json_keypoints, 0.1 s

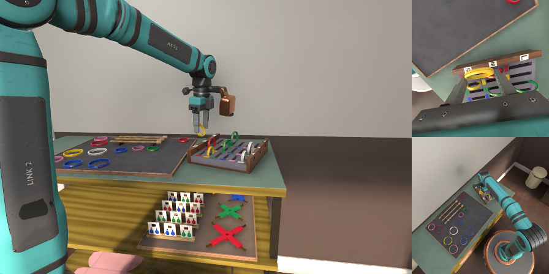R 505 -389 118, 3 5 -100, 81 -59 -1, 61. Camera -341 -292 314, 95 -13 -27, -14 -99 -3
{"arm": {"points": [501.7, -395.2, 237.4, 471.9, -365.7, 117.9, 537.8, -413.2, 117.3]}}

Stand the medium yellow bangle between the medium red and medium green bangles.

{"arm": {"points": [482.4, -472.0, 220.0, 467.0, -425.8, 103.4, 531.2, -472.1, 103.4]}}
